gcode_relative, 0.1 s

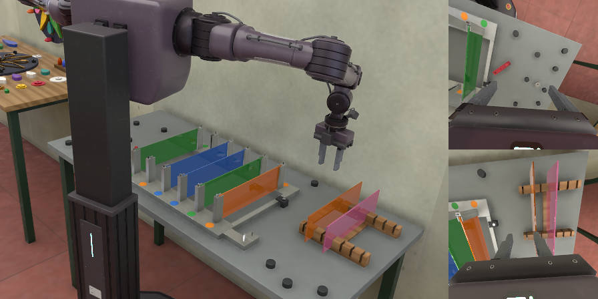R 351 -502 212, 0 0 -100, -26 -97 0, 44. L 384 357 267, 0 0 -100, 3 100 0, 110. Base. Camera -997 -835 891, 80 42 -44, 48 -87 6

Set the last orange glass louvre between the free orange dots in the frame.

T1 G91 G1 X0.1 Y-0.2 Z-0.9 A0.0 B0.1 C0.0 S83.7
